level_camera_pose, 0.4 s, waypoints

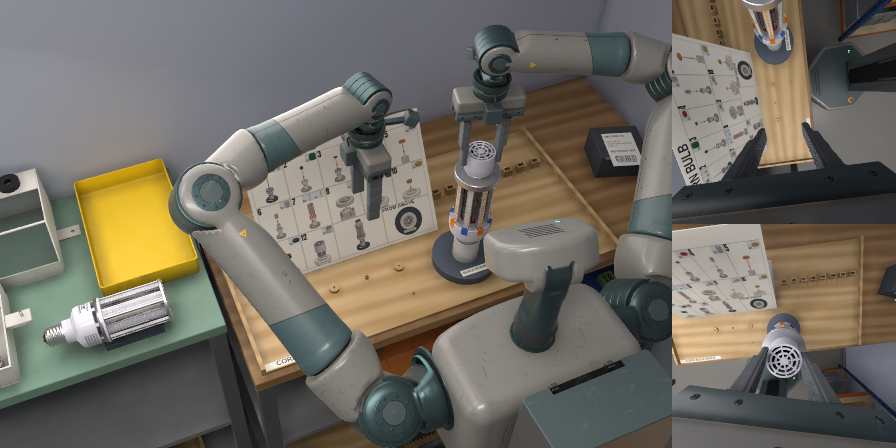R 264 1126 1149, 0 100 0, 99 0 12, 57. L 31 1150 1056, 0 100 0, 37 0 -93, 66. Base. Camera 1468, -2 76 65, 100 2 0
R566782537500600500599500512057 L508788514500600500537500407066 B500500500

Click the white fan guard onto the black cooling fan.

R566783537500600500599500512048
